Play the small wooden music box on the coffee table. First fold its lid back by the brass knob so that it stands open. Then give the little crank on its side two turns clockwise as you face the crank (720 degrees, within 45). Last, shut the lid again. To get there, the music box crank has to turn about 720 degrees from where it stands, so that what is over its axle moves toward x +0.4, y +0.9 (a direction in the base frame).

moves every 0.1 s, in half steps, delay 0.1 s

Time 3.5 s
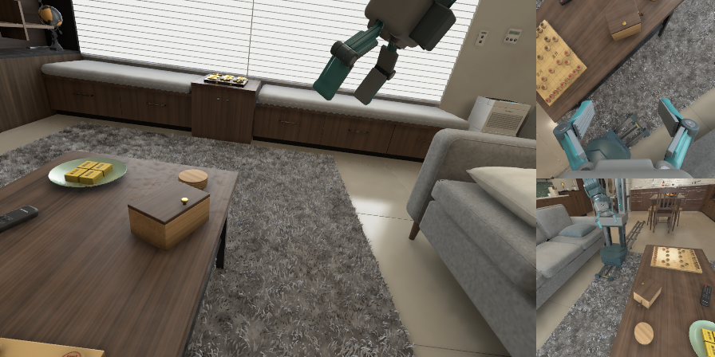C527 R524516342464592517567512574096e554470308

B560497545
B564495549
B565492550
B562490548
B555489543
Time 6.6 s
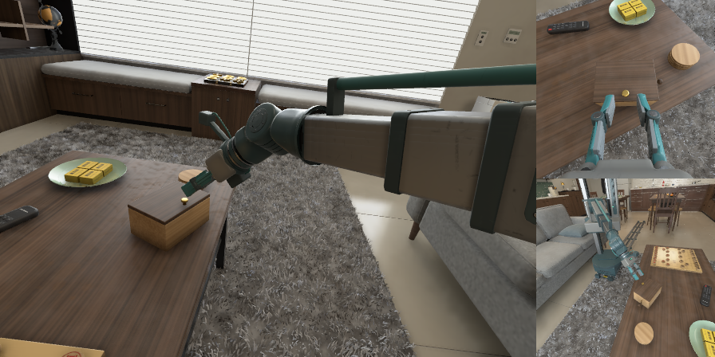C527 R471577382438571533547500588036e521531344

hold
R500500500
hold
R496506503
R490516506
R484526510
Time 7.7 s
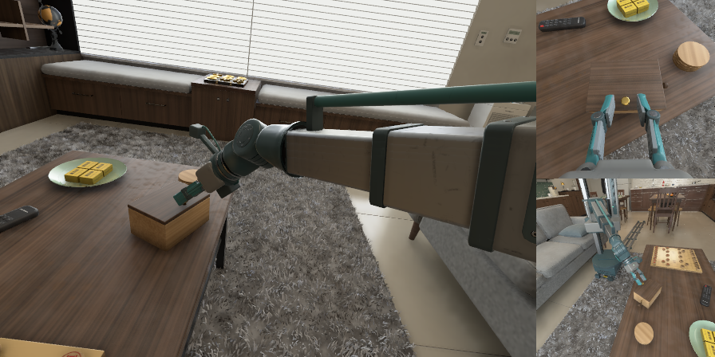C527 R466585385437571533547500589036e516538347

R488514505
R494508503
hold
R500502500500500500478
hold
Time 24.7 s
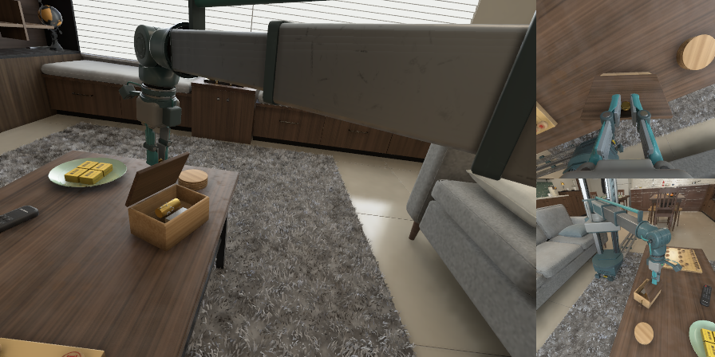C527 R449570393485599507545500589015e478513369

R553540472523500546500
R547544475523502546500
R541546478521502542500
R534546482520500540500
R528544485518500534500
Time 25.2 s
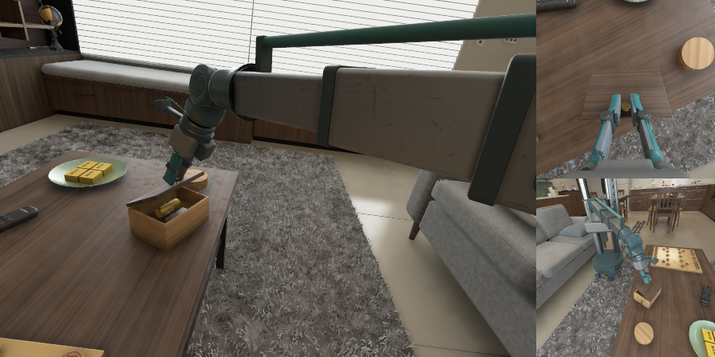C527 R458577389458588521546500589015e498523358

R522540489515500531500
R515534492512500524500
R512526495509500518500
R509520496507500513500
R505514498504500509500
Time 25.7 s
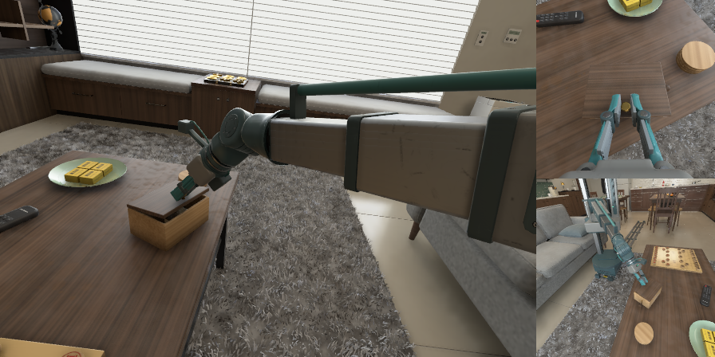C527 R463585386441575530545500589015e511536350

R505510498503500506500
R504508500503500504500
R503506499503500504500
R503506499
R503506499501500503500
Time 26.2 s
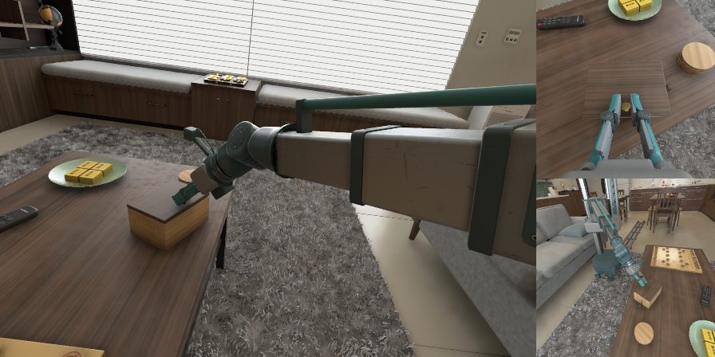C527 R463587386437571532545500589015e514540349

R503506499501500503520
hold
hold
hold
hold
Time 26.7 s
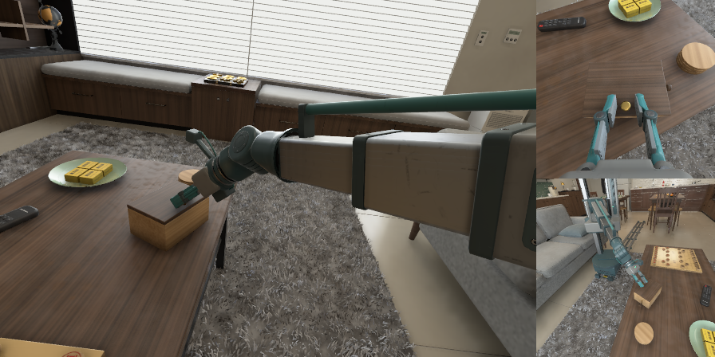C527 R464587386436570532545500589035e515541348

R500502500500500500500
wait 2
R508490497
R517476493
R527458487
R535442480500500500540
R543424478500500500540
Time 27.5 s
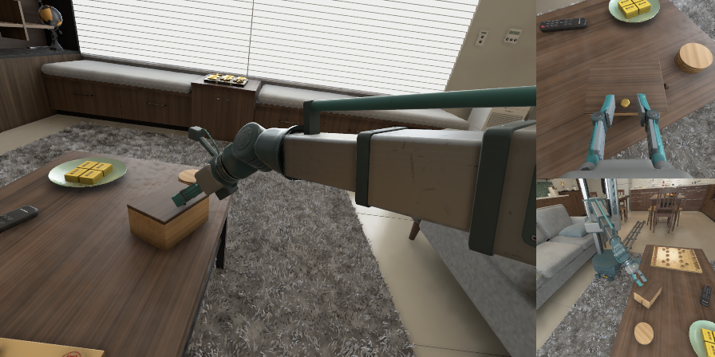C527 R466585385436570532545500589035e517539347

R547412475500500500540
R550406474500500500540
R547408475500500500540
R542416479500500500528
R534430482
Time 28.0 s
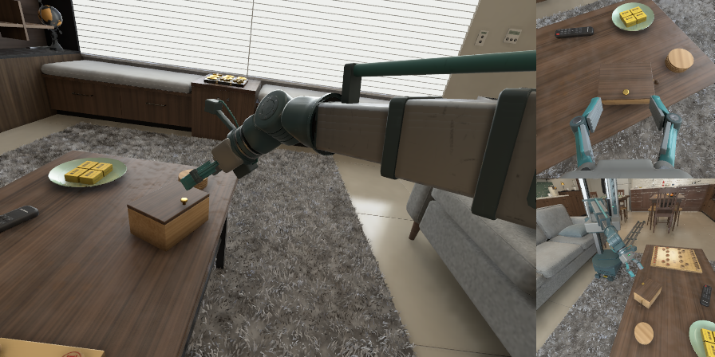C527 R475568380436570533545500589081e525524342

R522452489
hold
hold
hold
hold
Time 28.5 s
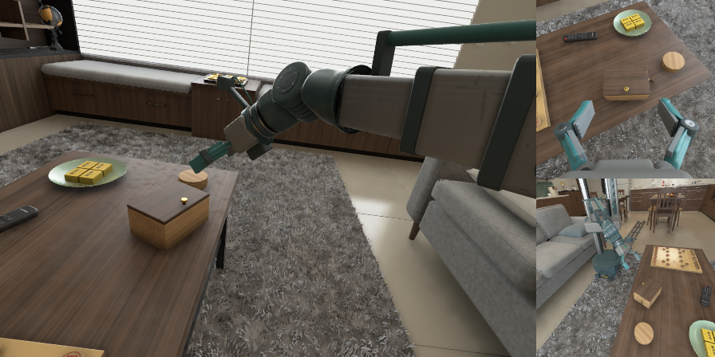C527 R479559378436570532545500589096e529516339

hold
hold
hold
hold
hold
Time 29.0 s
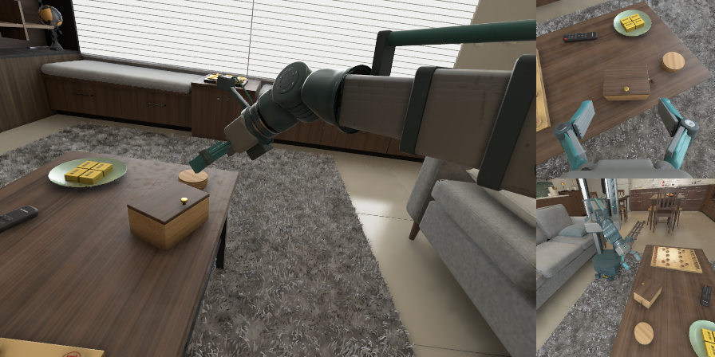C527 R479559378436570532545500589096e530516339

hold
hold
hold
hold
hold
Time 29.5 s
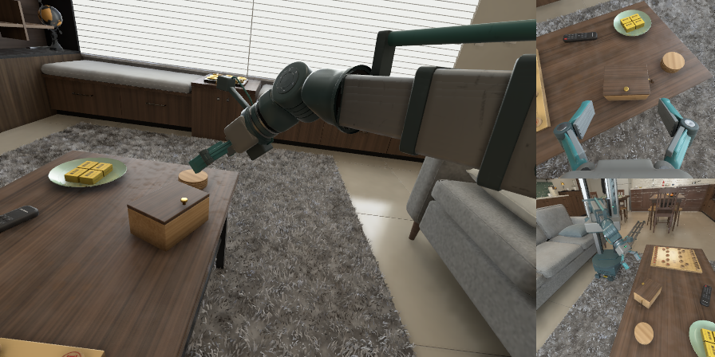C527 R479559378436570532545500589096e530516339

done
